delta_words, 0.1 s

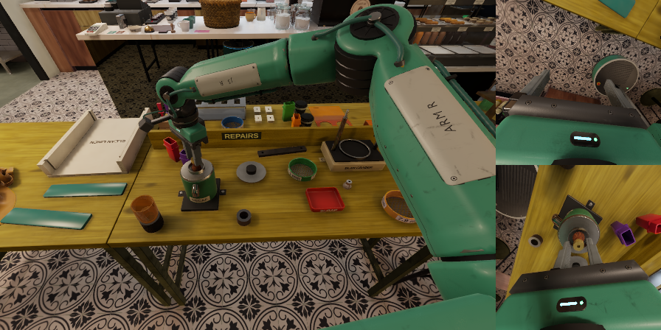R -155 414 456, 0 100 -1, -69 1 73, 31. L -615 305 140, 0 100 0, 99 0 17, 110. Base. Head -10 44. Camera 579, 0 70 72, 100 0 0

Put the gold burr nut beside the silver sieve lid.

R down 1 cw 27 tipright 1 L right 0 tipaway 0 B500500500 E501500
